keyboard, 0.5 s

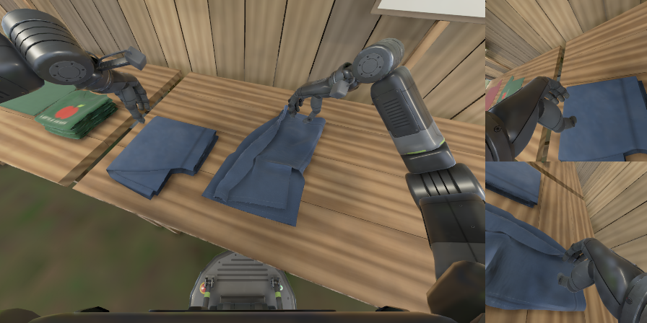R 188 352 414, 0 100 -1, -72 1 70, 30, tips 16 27 123, 21 71 125, 4 75 125, -12 75 122, -28 77 109. L -284 301 376, 0 100 0, 18 0 -98, 42, tips 15 -18 124, 21 -75 125, 4 -75 125, -12 -75 122, -28 -78 109. Base. Head 0 47. Camera 1263, 0 83 56, 100 0 0

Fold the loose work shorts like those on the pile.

R> a31 f23 w31 q4 z9 thumb -1 -8 2 index 0 4 1
